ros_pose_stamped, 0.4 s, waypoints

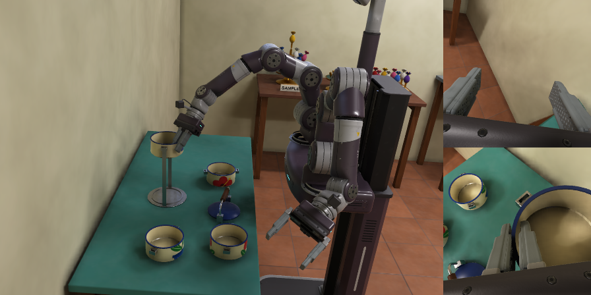R 556 16 236, 41 56 -72, 82 -57 3, 12. L 212 568 252, 65 65 -40, 76 -55 34, 94. Base. Camera 366 1375 877, 2 -91 -42, -100 -4 5
right_pose: {position: {x: 0.5563, y: 0.0162, z: 0.2361}, orientation: {x: -0.818, y: -0.438, z: -0.337, w: 0.159}}
right_gripper: {position: 0.0122}
left_pose: {position: {x: 0.2124, y: 0.5677, z: 0.2522}, orientation: {x: -0.697, y: -0.460, z: -0.538, w: 0.113}}
left_gripper: {position: 0.0940}
base: {forward: 0.0000, left: 0.0000, turn_left: 0.000}

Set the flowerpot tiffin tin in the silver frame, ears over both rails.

right_pose: {position: {x: 0.5549, y: 0.0155, z: 0.1070}, orientation: {x: -0.818, y: -0.438, z: -0.338, w: 0.158}}
right_gripper: {position: 0.0000}
left_pose: {position: {x: 0.2123, y: 0.5677, z: 0.2519}, orientation: {x: -0.697, y: -0.460, z: -0.539, w: 0.113}}
